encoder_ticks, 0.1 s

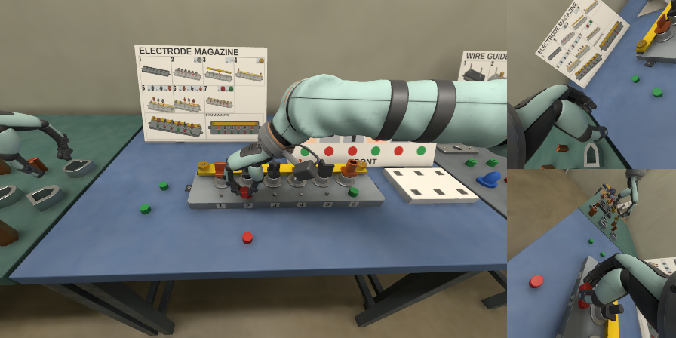R joints 128 59 -89 102 131 -55 4, 544 -1 74, 0 1 -100, 24 97 1, 13, tips 13 25 104, 18 49 105, 3 52 105. L joints 113 105 -70 111 120 -80 47, 563 342 137, 0 0 -100, -98 21 0, 35, tips 13 -15 105, 17 -63 106, 4 -63 105. Torso joints 75. Base. Head -3 18. Camera 291 -4 345, 76 -5 -65, -5 -100 2
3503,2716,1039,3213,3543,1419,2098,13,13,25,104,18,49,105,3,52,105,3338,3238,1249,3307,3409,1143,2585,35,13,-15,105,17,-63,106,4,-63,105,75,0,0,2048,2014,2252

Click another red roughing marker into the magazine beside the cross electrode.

3465,2783,1055,3197,3606,1372,1995,0,14,34,102,17,43,103,4,50,104,3338,3238,1249,3306,3409,1143,2584,35,12,-15,105,17,-63,106,4,-64,105,75,0,0,2048,2014,2253
